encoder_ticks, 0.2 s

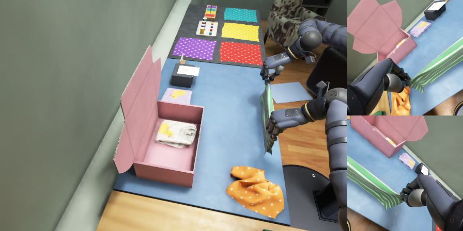R joints 66 61 -60 141 54 -92 68, 426 -196 974, 0 0 -100, 100 6 0, 0, tips 16 42 124, 21 52 126, 2 47 125, -12 47 122, -28 49 109. L joints 76 42 -72 137 52 -98 79, 428 103 975, 0 1 -100, -99 12 0, 0, tips 14 -41 124, 22 -51 126, 4 -48 125, -13 -47 122, -27 -50 110. Torso joints 655. Base. Camera 688 649 1588, 14 -66 -73, -98 -19 -1
2794,2739,1370,3647,2666,1002,2820,0,16,42,124,21,52,126,2,47,125,-12,47,122,-28,49,109,2917,2526,1224,3602,2639,929,2946,0,14,-41,124,22,-51,126,4,-48,125,-13,-47,122,-27,-50,110,655,0,0,2048

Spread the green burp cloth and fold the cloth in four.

2794,2739,1370,3647,2665,1002,2820,0,21,81,102,19,28,114,5,38,119,-12,48,122,-28,50,109,2917,2526,1224,3602,2639,928,2946,0,21,-77,103,19,-29,115,5,-39,120,-13,-47,122,-27,-49,110,655,0,0,2048
